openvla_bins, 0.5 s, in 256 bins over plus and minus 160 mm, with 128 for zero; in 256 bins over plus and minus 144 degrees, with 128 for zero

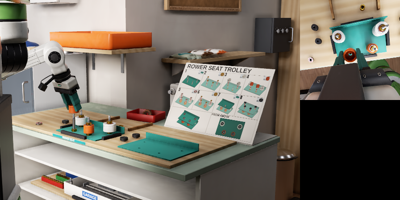R -297 26 1777, 25 86 44, 74 12 -66, 39. Base. Camera 449, 0 -98 -17

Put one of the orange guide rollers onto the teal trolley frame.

127 137 130 128 128 128 73 128 128 128
